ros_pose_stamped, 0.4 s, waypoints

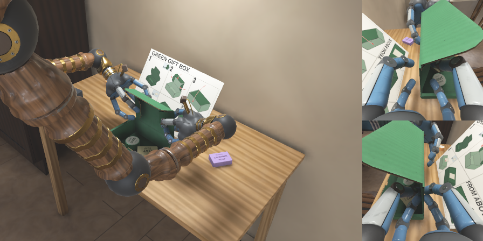R 707 -69 138, 5 87 -49, 73 -37 -57, 9, tips 0 -16 175, 17 -1 175, 3 13 173, -11 -3 171. L 709 86 144, 0 -87 -50, -75 -33 57, 65, tips 0 42 179, 43 0 178, 0 -43 179, -43 0 179. Base. Camera -106 -717 943, 65 47 -60, 62 -78 7
right_pose: {position: {x: 0.7066, y: -0.0688, z: 0.1378}, orientation: {x: -0.797, y: -0.334, z: -0.219, w: 0.452}}
right_gripper: {position: 0.0094}
right_thumb: {thumb_x: 0.0000, thumb_y: -0.0161, thumb_z: 0.1745}
right_index: {index_x: 0.0170, index_y: -0.0015, index_z: 0.1750}
right_middle: {middle_x: 0.0026, middle_y: 0.0130, middle_z: 0.1729}
right_ring: {ring_x: -0.0113, ring_y: -0.0034, ring_z: 0.1709}
left_pose: {position: {x: 0.7093, y: 0.0864, z: 0.1437}, orientation: {x: 0.789, y: -0.356, z: 0.205, w: 0.457}}
left_gripper: {position: 0.0649}
left_thumb: {thumb_x: 0.0000, thumb_y: 0.0416, thumb_z: 0.1789}
left_index: {index_x: 0.0429, index_y: -0.0001, index_z: 0.1784}
left_middle: {middle_x: 0.0000, middle_y: -0.0429, middle_z: 0.1786}
left_ring: {ring_x: -0.0426, ring_y: 0.0002, ring_z: 0.1788}
base: {forward: 0.0000, left: 0.0000, turn_left: 0.000}

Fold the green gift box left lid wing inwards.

right_pose: {position: {x: 0.7059, y: -0.0677, z: 0.1343}, orientation: {x: -0.799, y: -0.333, z: -0.218, w: 0.451}}
right_gripper: {position: 0.0000}
right_thumb: {thumb_x: 0.0040, thumb_y: -0.0080, thumb_z: 0.1697}
right_index: {index_x: 0.0040, index_y: -0.0094, index_z: 0.1679}
right_middle: {middle_x: -0.0142, middle_y: -0.0010, middle_z: 0.1629}
right_ring: {ring_x: 0.0058, ring_y: 0.0097, ring_z: 0.1578}
left_pose: {position: {x: 0.7094, y: 0.1359, z: 0.1501}, orientation: {x: 0.795, y: -0.344, z: 0.212, w: 0.453}}
left_gripper: {position: 0.0641}
left_thumb: {thumb_x: 0.0000, thumb_y: 0.0404, thumb_z: 0.1784}
left_index: {index_x: 0.0431, index_y: 0.0000, index_z: 0.1783}
left_middle: {middle_x: -0.0001, middle_y: -0.0429, middle_z: 0.1786}
left_ring: {ring_x: -0.0430, ring_y: 0.0003, ring_z: 0.1789}
